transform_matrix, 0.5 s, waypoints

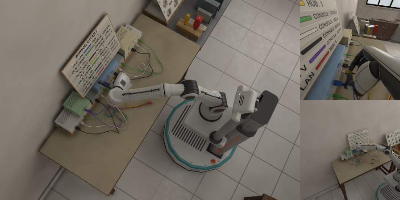R 696 240 118, 46 -6 -89, -12 -99 0, 1, tips 24 50 154, 26 80 157, 10 64 89, -14 61 79, -31 60 72. Base. Camera 186 834 1973, 13 -31 -94, -85 -52 6
matrix: 0.881 -0.123 0.456 0.696 -0.110 -0.992 -0.057 0.240 0.460 0.000 -0.888 0.118; gripper: 0.001; thumb: 0.024 0.050 0.154; index: 0.026 0.080 0.157; middle: 0.010 0.064 0.089; ring: -0.014 0.061 0.079; little: -0.031 0.060 0.072
base: 0.000 0.000 0.000

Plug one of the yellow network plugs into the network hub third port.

matrix: 0.878 -0.124 0.463 0.708 -0.108 -0.992 -0.059 0.240 0.467 0.002 -0.884 0.119; gripper: 0.000; thumb: 0.026 0.062 0.149; index: 0.028 0.067 0.150; ring: -0.015 0.061 0.080; little: -0.031 0.060 0.071
